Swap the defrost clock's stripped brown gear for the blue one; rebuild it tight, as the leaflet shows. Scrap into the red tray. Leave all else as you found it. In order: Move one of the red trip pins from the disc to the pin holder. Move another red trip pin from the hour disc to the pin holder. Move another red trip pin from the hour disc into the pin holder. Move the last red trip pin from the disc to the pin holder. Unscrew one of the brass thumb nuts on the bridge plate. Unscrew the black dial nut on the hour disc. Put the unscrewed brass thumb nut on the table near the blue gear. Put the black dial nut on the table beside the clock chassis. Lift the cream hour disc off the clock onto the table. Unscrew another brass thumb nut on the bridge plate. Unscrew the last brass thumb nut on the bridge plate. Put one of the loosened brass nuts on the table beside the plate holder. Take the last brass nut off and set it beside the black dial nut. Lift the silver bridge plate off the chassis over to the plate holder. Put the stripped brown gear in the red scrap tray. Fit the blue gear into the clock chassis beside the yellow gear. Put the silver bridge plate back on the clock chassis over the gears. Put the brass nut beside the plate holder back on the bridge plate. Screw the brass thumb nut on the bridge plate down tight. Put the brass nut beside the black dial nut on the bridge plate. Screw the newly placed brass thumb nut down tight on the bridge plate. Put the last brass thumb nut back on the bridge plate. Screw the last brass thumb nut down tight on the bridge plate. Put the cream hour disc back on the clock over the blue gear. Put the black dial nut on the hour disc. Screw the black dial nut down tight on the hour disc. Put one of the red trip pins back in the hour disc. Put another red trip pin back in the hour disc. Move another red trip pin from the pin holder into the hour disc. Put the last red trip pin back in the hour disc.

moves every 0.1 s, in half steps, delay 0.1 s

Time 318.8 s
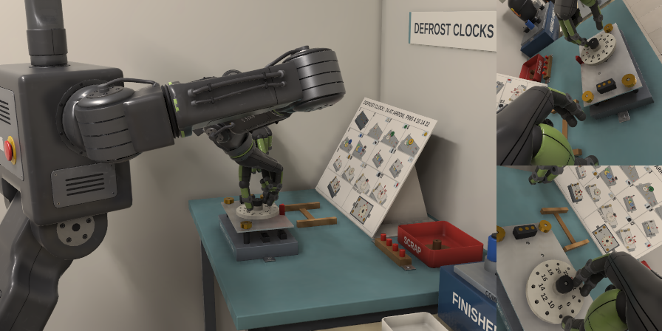C514 R502601575500600500573500568035t516522625i524574626m506570625r490540566l479539559e523526498 L497596639500600501451500587048t515484624i523422626m506422625r490459566l478461560e418559638

R503498539i500499500
R474500538m500501500
R472500523
Ri500501500
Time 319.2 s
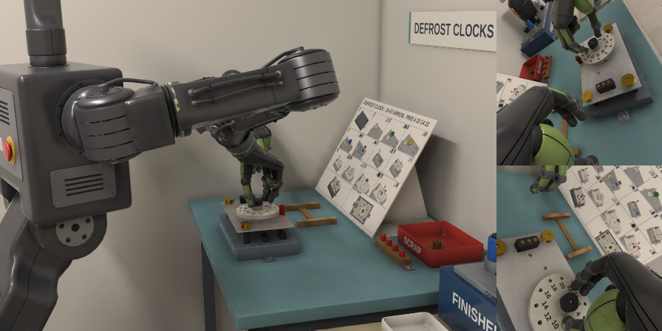C514 R501602583500600500573500568034t516522625i524571625m506572625r490540566l479539559e522527503 L496596639500600500451500587048t515484624i523422626m506422625r490459566l478461560e418559638

hold
hold
hold
hold
